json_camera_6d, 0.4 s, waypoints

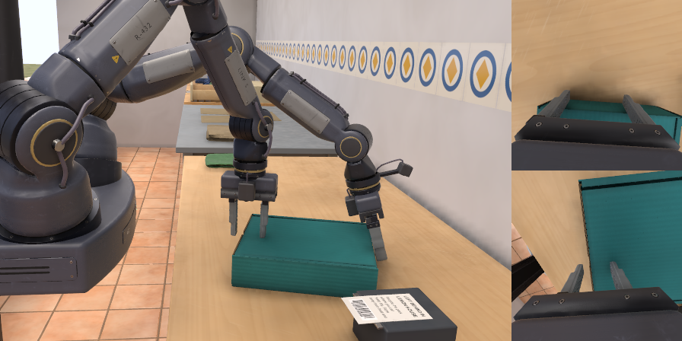R -15 125 1051, -3 97 25, 99 6 -13, 50. L 258 155 1058, 27 94 19, -15 24 -96, 100. Base. Camera 458, 3 -97 -25
{"right": {"position": [-0.015, 0.125, 1.051], "rotation": [0.145, -0.239, 0.960, 0.989, 0.063, -0.133], "gripper": 0.050}, "left": {"position": [0.258, 0.155, 1.058], "rotation": [0.951, -0.230, -0.205, -0.149, 0.237, -0.960], "gripper": 0.100}, "base": [0.000, 0.000, 0.000]}

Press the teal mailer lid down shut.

{"right": {"position": [-0.016, 0.128, 1.052], "rotation": [0.145, -0.238, 0.960, 0.989, 0.058, -0.135], "gripper": 0.050}, "left": {"position": [0.259, 0.154, 1.058], "rotation": [0.951, -0.227, -0.208, -0.153, 0.237, -0.959], "gripper": 0.100}, "base": [0.000, 0.000, 0.000]}
